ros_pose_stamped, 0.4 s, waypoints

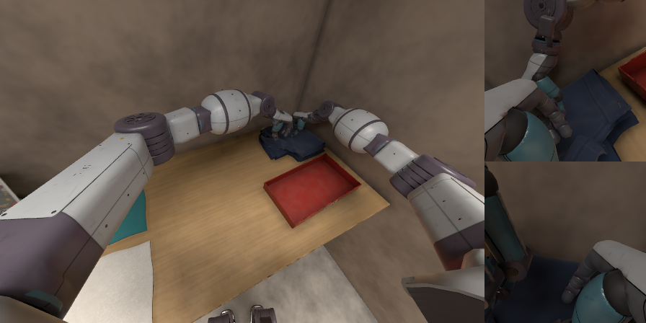R 875 -380 59, -3 32 -95, 98 20 3, 14, tips 23 34 153, 23 83 155, 9 54 91. L 789 -284 119, 2 -6 -100, -42 91 -7, 37, tips 21 -30 153, 30 -87 155, 6 -87 154. Base. Camera 155 -9 697, 64 -7 -77, -12 -99 0
right_pose: {position: {x: 0.8749, y: -0.3800, z: 0.0588}, orientation: {x: -0.624, y: -0.765, z: -0.116, w: 0.115}}
right_gripper: {position: 0.0136}
right_thumb: {thumb_x: 0.0227, thumb_y: 0.0345, thumb_z: 0.1530}
right_index: {index_x: 0.0230, index_y: 0.0831, index_z: 0.1549}
right_middle: {middle_x: 0.0087, middle_y: 0.0538, middle_z: 0.0912}
left_pose: {position: {x: 0.7887, y: -0.2844, z: 0.1193}, orientation: {x: -0.214, y: 0.976, z: -0.033, w: 0.003}}
left_gripper: {position: 0.0369}
left_thumb: {thumb_x: 0.0214, thumb_y: -0.0298, thumb_z: 0.1531}
left_index: {index_x: 0.0300, index_y: -0.0868, index_z: 0.1545}
left_middle: {middle_x: 0.0062, middle_y: -0.0874, middle_z: 0.1541}
base: {forward: 0.0000, left: 0.0000, turn_left: 0.000}

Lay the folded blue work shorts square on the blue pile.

right_pose: {position: {x: 0.8748, y: -0.3799, z: 0.0546}, orientation: {x: -0.623, y: -0.765, z: -0.115, w: 0.114}}
right_gripper: {position: 0.0141}
right_thumb: {thumb_x: 0.0215, thumb_y: 0.0336, thumb_z: 0.1533}
right_index: {index_x: 0.0229, index_y: 0.0830, index_z: 0.1549}
right_middle: {middle_x: 0.0087, middle_y: 0.0539, middle_z: 0.0914}
left_pose: {position: {x: 0.7910, y: -0.2971, z: 0.1138}, orientation: {x: -0.259, y: 0.964, z: -0.051, w: 0.010}}
left_gripper: {position: 0.0285}
left_thumb: {thumb_x: 0.0214, thumb_y: -0.0362, thumb_z: 0.1521}
left_index: {index_x: 0.0300, index_y: -0.0826, index_z: 0.1535}
left_middle: {middle_x: 0.0057, middle_y: -0.0848, middle_z: 0.1541}
base: {forward: -0.0001, left: -0.0001, turn_left: 0.000}
